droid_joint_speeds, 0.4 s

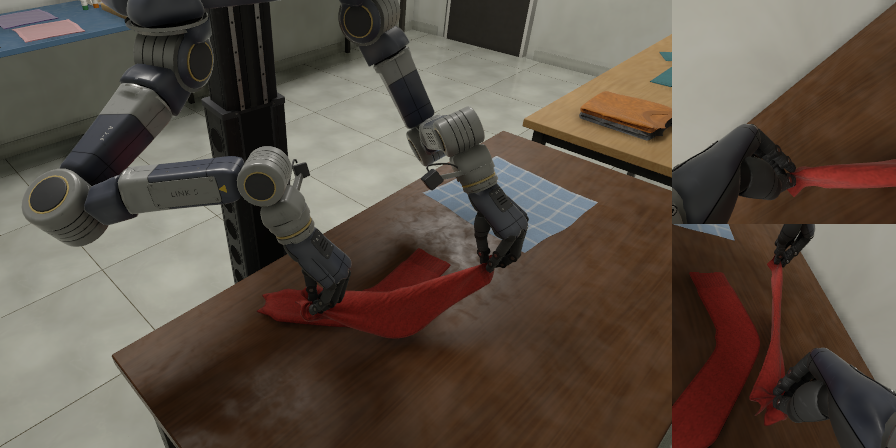R joints 61 61 -91 112 57 -75 9, 419 -167 243, -16 -15 -98, 76 61 -22, 0, tips 15 40 125, 21 52 126, 4 50 125, -13 47 121, -27 49 109. L joints 25 34 -52 98 5 -88 38, 534 124 244, -1 0 -100, -99 -12 1, 0, tips 15 -37 126, 22 -51 126, 4 -52 126, -12 -47 122, -27 -49 109. Torso joints 609. Base. Camera 927 -499 835, -65 47 -59, 60 80 -1

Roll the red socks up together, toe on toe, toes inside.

[0.18, -0.07, -0.24, 0.24, -0.09, -0.11, 0.02, 1.00, 0.000, 0.000, 0.000, 0.000, 0.000, 0.000, 0.000, 0.000, 0.000, 0.000, 0.000, 0.000, 0.000, 0.000, 0.000, 0.24, -0.54, -0.20, 0.46, -0.43, -0.10, -0.02, 1.00, 0.000, 0.000, 0.000, 0.000, 0.000, 0.000, 0.000, 0.000, 0.000, 0.000, 0.000, 0.000, 0.000, 0.000, 0.000, 0.000, 0.000, 0.000, 0.000]
